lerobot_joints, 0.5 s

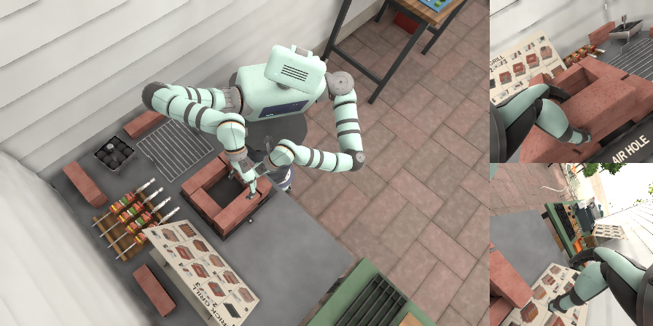R joints 3 129 49 111 132 -82 37, 476 -267 362, 17 -29 -94, 87 50 0, 72, tips 13 -3 104, 20 81 105, 6 82 105. L joints 92 17 -59 109 88 -84 77, 354 -188 133, -27 -15 -95, -50 87 1, 55, tips 13 -5 105, 20 -72 106, 6 -72 105. Torso joints 131. Base. Camera 812 -387 1295, -40 15 -91, 23 97 6
{"right_j1.pos": 2.7, "right_j2.pos": 128.6, "right_j3.pos": 48.9, "right_j4.pos": 111.0, "right_j5.pos": 131.6, "right_j6.pos": -81.9, "right_j7.pos": 37.3, "right_grip.pos": 90, "right_thumb_x.pos": 13.0, "right_thumb_y.pos": -3.3, "right_thumb_z.pos": 104.4, "right_index_x.pos": 20.3, "right_index_y.pos": 81.2, "right_index_z.pos": 104.8, "right_middle_x.pos": 5.7, "right_middle_y.pos": 82.1, "right_middle_z.pos": 104.9, "left_j1.pos": 92.1, "left_j2.pos": 16.9, "left_j3.pos": -58.6, "left_j4.pos": 108.7, "left_j5.pos": 88.4, "left_j6.pos": -84.2, "left_j7.pos": 76.8, "left_grip.pos": 68, "left_thumb_x.pos": 13.5, "left_thumb_y.pos": -4.6, "left_thumb_z.pos": 104.8, "left_index_x.pos": 20.4, "left_index_y.pos": -72.4, "left_index_z.pos": 105.6, "left_middle_x.pos": 5.9, "left_middle_y.pos": -72.4, "left_middle_z.pos": 105.4, "t1.pos": 130.8, "forward.pos": 0.0, "left.pos": 0.0, "turn_left.pos": 0.0}

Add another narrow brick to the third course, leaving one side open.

{"right_j1.pos": 7.9, "right_j2.pos": 111.4, "right_j3.pos": 44.3, "right_j4.pos": 112.0, "right_j5.pos": 122.6, "right_j6.pos": -87.4, "right_j7.pos": 49.2, "right_grip.pos": 90, "right_thumb_x.pos": 13.1, "right_thumb_y.pos": -3.3, "right_thumb_z.pos": 104.4, "right_index_x.pos": 20.4, "right_index_y.pos": 81.2, "right_index_z.pos": 104.8, "right_middle_x.pos": 5.7, "right_middle_y.pos": 82.1, "right_middle_z.pos": 104.8, "left_j1.pos": 97.5, "left_j2.pos": 17.8, "left_j3.pos": -56.0, "left_j4.pos": 107.9, "left_j5.pos": 94.4, "left_j6.pos": -85.9, "left_j7.pos": 78.4, "left_grip.pos": 94, "left_thumb_x.pos": 13.3, "left_thumb_y.pos": 4.3, "left_thumb_z.pos": 104.5, "left_index_x.pos": 20.7, "left_index_y.pos": -84.2, "left_index_z.pos": 105.7, "left_middle_x.pos": 6.2, "left_middle_y.pos": -83.3, "left_middle_z.pos": 105.5, "t1.pos": 130.8, "forward.pos": 0.0, "left.pos": 0.0, "turn_left.pos": 0.0}
